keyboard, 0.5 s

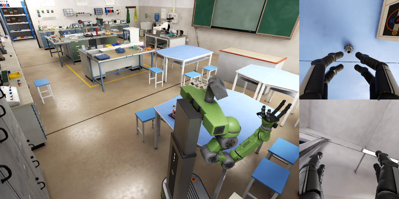R 753 539 825, -7 -99 -10, -96 9 -28, 126, tips 18 -74 147, 18 74 147, -18 74 147, -18 -74 147. L 731 1166 1731, 0 100 0, 78 0 62, 29, tips 18 23 146, 18 -22 146, -18 -22 146, -18 22 146. Base. Camera 1233, 0 51 86, 100 0 0

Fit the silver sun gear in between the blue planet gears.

L> d1 f32 q4
